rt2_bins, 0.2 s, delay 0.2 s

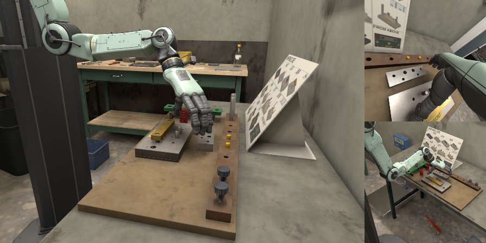R 455 409 80, 0 0 -100, 100 10 0, 115, tips 19 -32 136, 27 144 136, 5 145 136, -16 146 132. Base. Camera 1065 107 321, -86 39 -33, 41 91 2

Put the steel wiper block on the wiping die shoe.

0 132 139 126 128 128 99 0 128 117 122 128 137 124 128 133 127 128 128 128 128 128 128
